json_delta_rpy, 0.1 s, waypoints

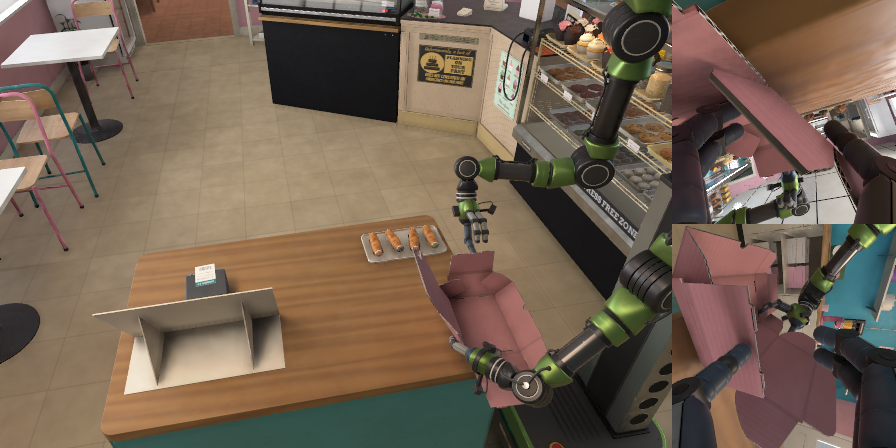R 420 -148 175, 8 94 -34, -4 34 94, 58, tips 0 -40 146, 12 35 146, -12 35 147. L 514 89 40, -4 -85 -52, 91 -25 35, 75, tips 0 47 145, 12 -46 147, -12 -45 147. Base. Camera 943 877 1123, -9 -78 -62, -99 15 -4

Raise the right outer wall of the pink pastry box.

{"right": {"position": {"x": -4.5, "y": -21.6, "z": 5.3}, "rotation": {"roll": -2.9, "pitch": 0.9, "yaw": -0.5}, "grip": 0.44, "thumb": {"thumb_x": 0.0, "thumb_y": 1.8, "thumb_z": 0.0}, "index": {"index_x": 0.0, "index_y": -0.1, "index_z": -0.1}, "middle": {"middle_x": 0.0, "middle_y": 0.1, "middle_z": -0.1}}, "left": {"position": {"x": -4.3, "y": -3.4, "z": -7.9}, "rotation": {"roll": 0.1, "pitch": -1.6, "yaw": -0.2}, "grip": 0.65, "thumb": {"thumb_x": 0.0, "thumb_y": -0.9, "thumb_z": 0.6}, "index": {"index_x": 0.0, "index_y": -12.4, "index_z": -0.2}, "middle": {"middle_x": 0.0, "middle_y": -0.4, "middle_z": 0.0}}, "base": {"forward": -0.1, "left": -0.2, "turn_left": 0.0}}
